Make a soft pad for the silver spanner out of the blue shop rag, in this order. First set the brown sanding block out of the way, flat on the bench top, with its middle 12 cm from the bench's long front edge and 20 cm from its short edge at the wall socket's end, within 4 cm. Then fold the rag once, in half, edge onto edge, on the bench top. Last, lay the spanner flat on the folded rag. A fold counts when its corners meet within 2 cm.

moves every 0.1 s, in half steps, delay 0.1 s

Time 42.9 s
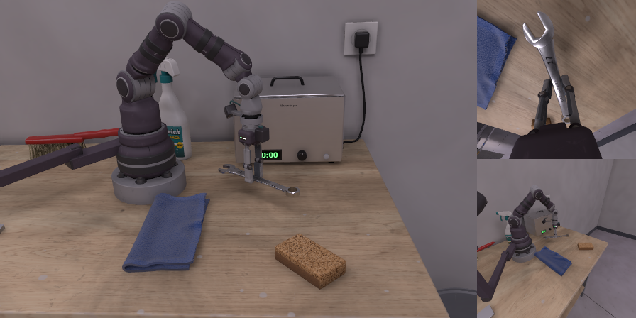C524 R502605465500600500574500568017e467524468

R423500454500554500500
R423502454500554500500
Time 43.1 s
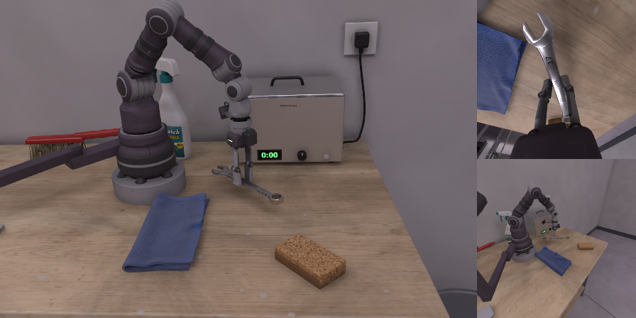C524 R496605462500600500583500556017e463522467

R421502454500556500500
R421504454500556502500
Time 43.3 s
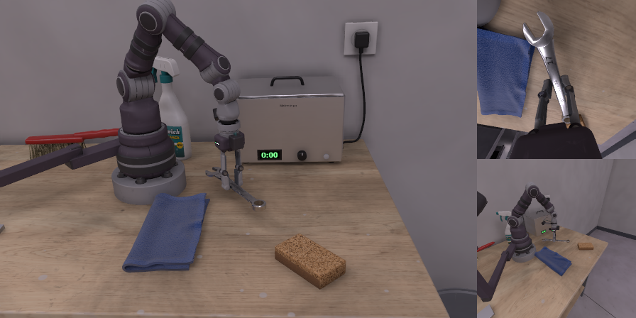C524 R489605457500600500591499541017e460521466

R421506456500556502500
R423510456500556502500
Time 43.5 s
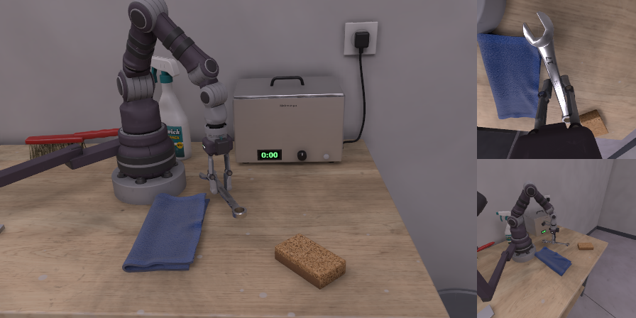C524 R484605454500600500595500530017e457520466

R423514456498554500500
R423524456498548500500
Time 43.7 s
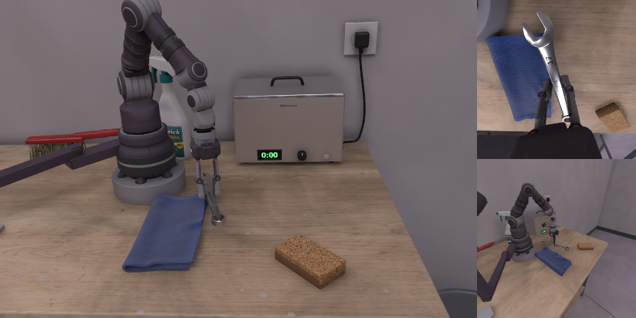C524 R478606451500600501599500516017e454520465

R423536456498540500500
R435546465500528500500
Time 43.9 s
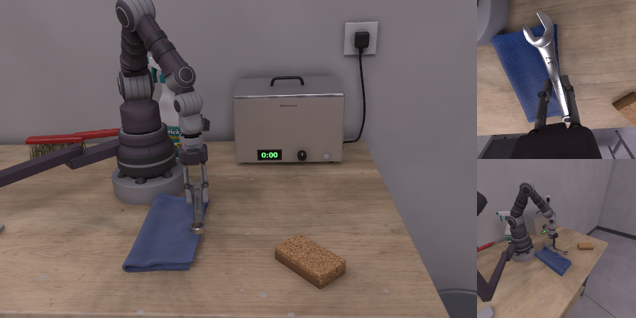C524 R473608447500600500600500503017e452521463

R449550473
R468542483500508502500
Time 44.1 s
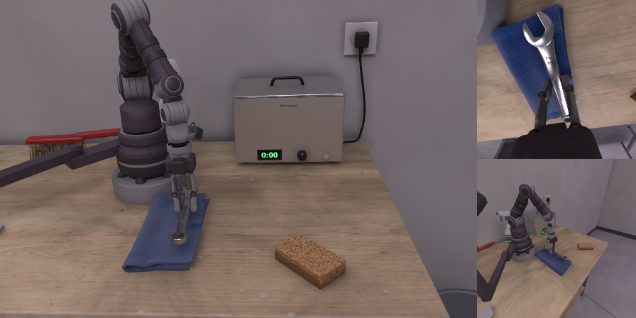C524 R468612444500600500600500495017e451523460

R484530492500504502515
R494516496
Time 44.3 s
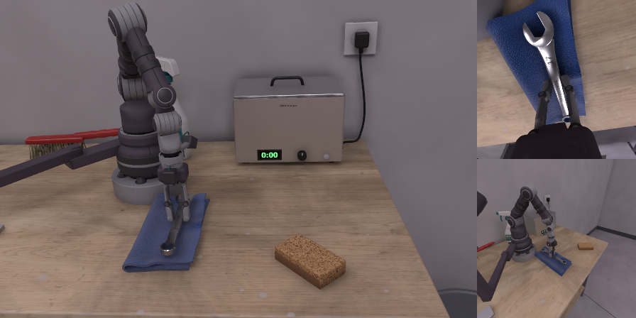C524 R465615443500600500600500494017e451525457

R498508498
hold
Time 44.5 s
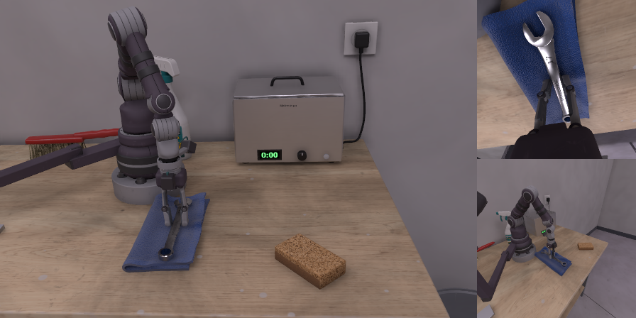C524 R465616443500600500600500493026e451526457

hold
hold
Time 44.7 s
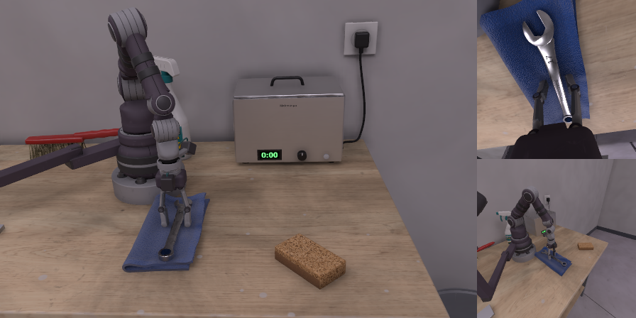C524 R465616443500600500600500493032e451526457

hold
hold
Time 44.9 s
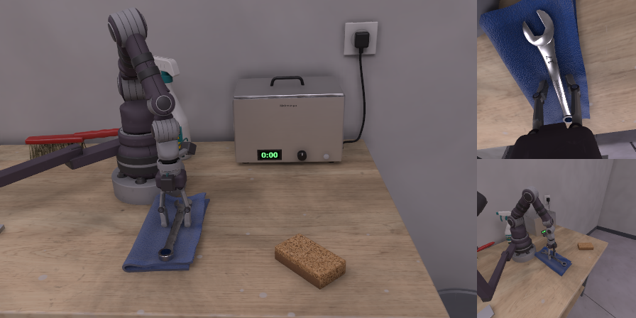C524 R465616443500600500600500493032e451526457

R500488500
R500472500500500500540
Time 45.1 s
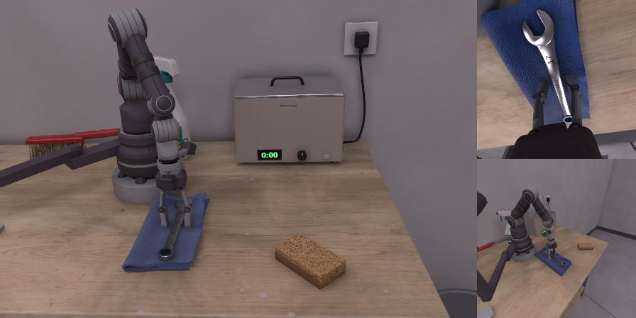C524 R465616443500600500600500493032e451526457

R502446496500500500540
R504422492500500500540
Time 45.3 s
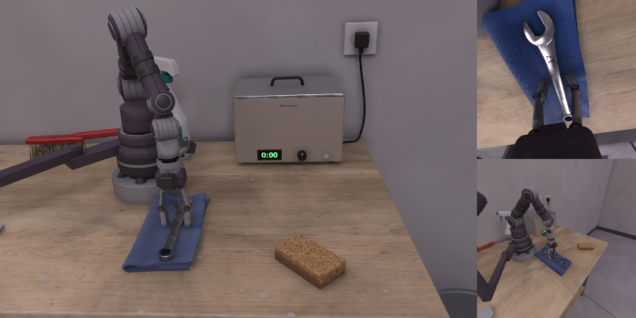C524 R465614443500600500600500493035e450524459

R506404486500500500540
R508394480500500500540
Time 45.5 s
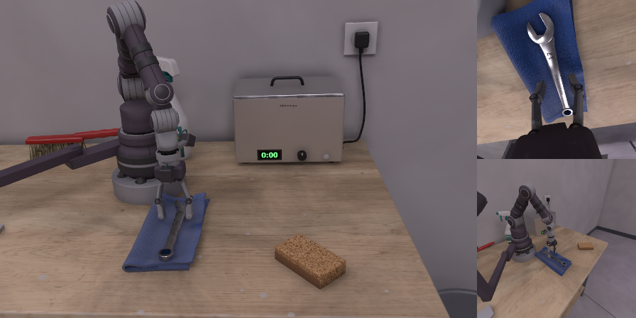C524 R465608442500600500600500493049e449520464

R511394474500500500538
R513398470
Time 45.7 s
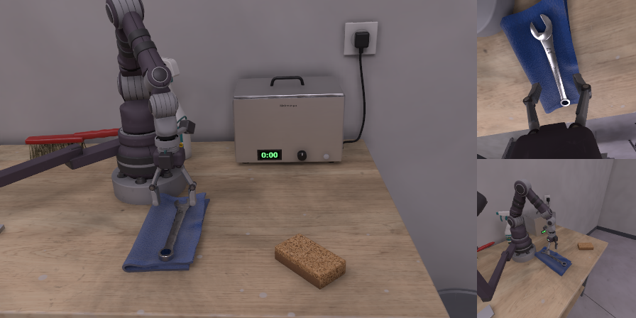C524 R466600441500600500600500493067e448517468

R513416472
R510438478
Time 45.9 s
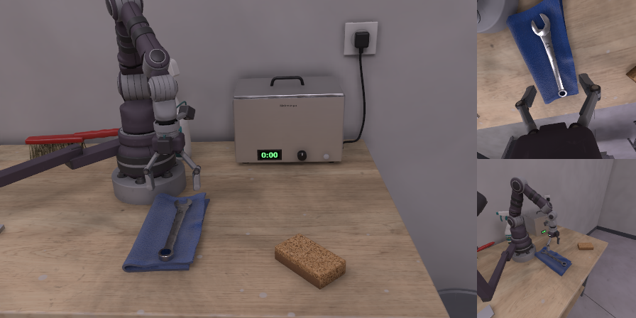C524 R467591438500600500600500493088e448516471

R508462486
R504480492
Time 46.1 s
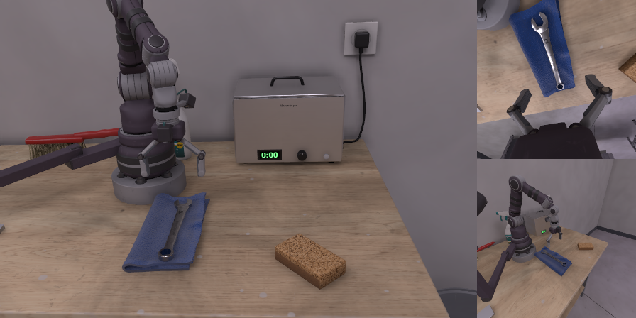C524 R468588437500600500600500493092e448515472

hold
hold
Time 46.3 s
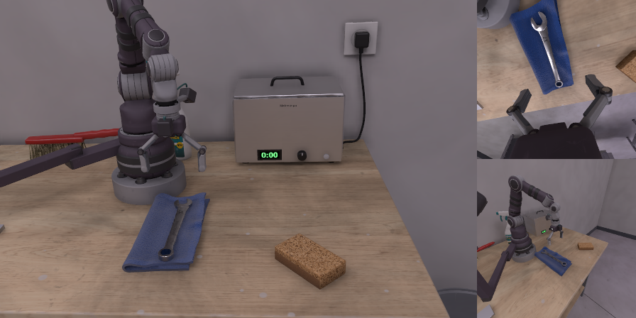C524 R468586436500600500600500493092e448515472

hold
hold
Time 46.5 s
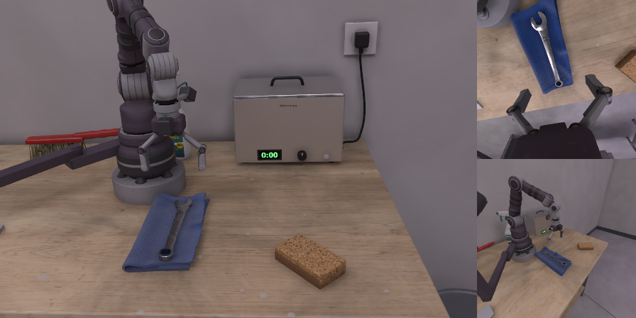C524 R468586436500600500600500493092e448515472

hold
hold
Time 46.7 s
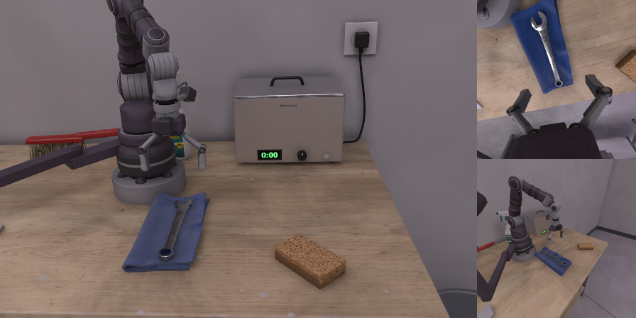C524 R468586436500600500600500493092e448515472

hold
hold
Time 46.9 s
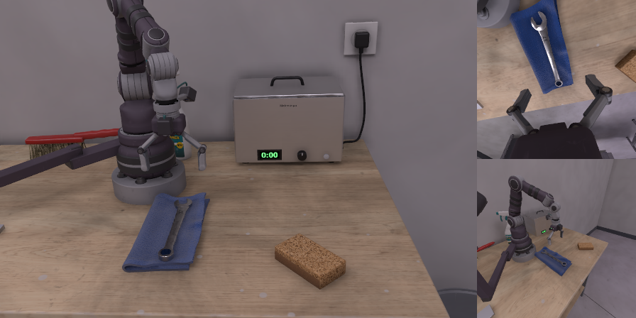C524 R468586436500600500600500493092e448515472

hold
hold
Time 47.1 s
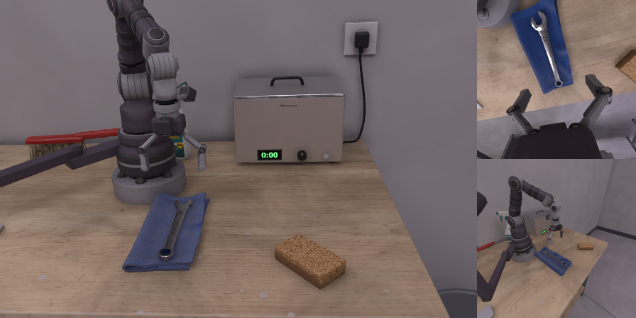C524 R468586436500600500600500493092e448515472

done
